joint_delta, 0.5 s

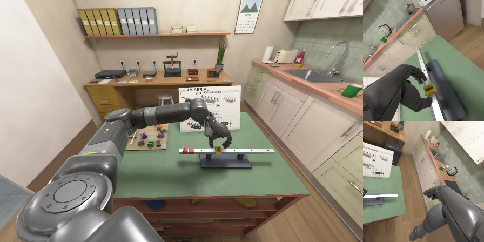R joints 130 28 -71 81 -92 109 -128, 445 -130 519, 0 0 -100, 100 0 0, 96, tips 15 -12 123, 21 106 124, 4 106 125, -13 107 122, -28 104 102. L joints 72 53 -68 108 78 -62 3, 480 160 114, 1 0 -100, -65 76 -1, 43, tips 15 -18 124, 24 -76 125, 6 -76 125, -10 -40 65, -22 -39 59. Torso joints 310. Base. Head 38 36. Camera 76 55 555, 62 50 -61, 62 -79 -2

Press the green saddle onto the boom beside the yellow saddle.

R498501500502500499501500 L515572507597396453750497t500499500i500502500m500502500r500500500l501501500 T501 B500500500
